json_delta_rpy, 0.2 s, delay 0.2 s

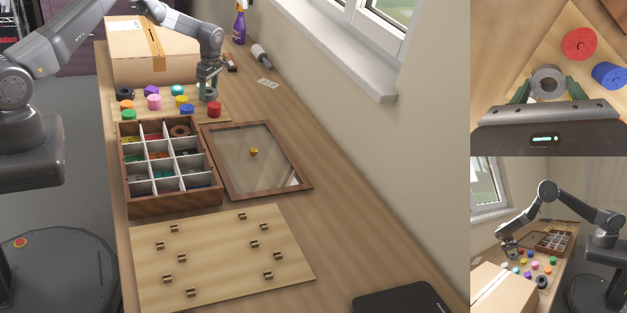R 689 283 56, 0 0 -100, -74 -67 0, 70. Base. Camera 290 -1059 853, 29 73 -62, 95 -31 8

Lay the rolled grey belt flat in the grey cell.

{"arm": {"position": {"x": -16.1, "y": -40.9, "z": 21.5}, "grip": 0.58}}
